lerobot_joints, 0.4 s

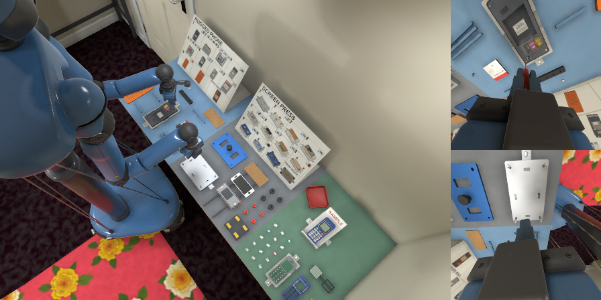R joints 12 -12 125 0 -112 69, 367 -271 135, 0 0 -100, -99 -15 1, 0. L joints -26 6 100 -1 -105 164, 461 42 103, 0 0 -100, 67 75 0, 14. Torso joints 792. Base. Camera 151 -775 1407, 25 31 -92, 79 -62 0
{"right_j1.pos": 11.8, "right_j2.pos": -12.4, "right_j3.pos": 125.5, "right_j4.pos": 0.0, "right_j5.pos": -111.9, "right_j6.pos": 69.3, "right_grip.pos": 0, "left_j1.pos": -26.3, "left_j2.pos": 6.5, "left_j3.pos": 99.9, "left_j4.pos": -0.8, "left_j5.pos": -105.1, "left_j6.pos": 164.3, "left_grip.pos": 15, "t1.pos": 792.3, "forward.pos": 0.0, "left.pos": 0.0, "turn_left.pos": 0.0}

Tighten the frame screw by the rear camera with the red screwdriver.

{"right_j1.pos": 11.8, "right_j2.pos": -12.3, "right_j3.pos": 125.4, "right_j4.pos": 0.0, "right_j5.pos": -111.9, "right_j6.pos": 69.4, "right_grip.pos": 0, "left_j1.pos": -26.2, "left_j2.pos": 6.4, "left_j3.pos": 98.7, "left_j4.pos": -0.8, "left_j5.pos": -103.7, "left_j6.pos": 164.2, "left_grip.pos": 1, "t1.pos": 792.3, "forward.pos": 0.0, "left.pos": -0.1, "turn_left.pos": 0.0}
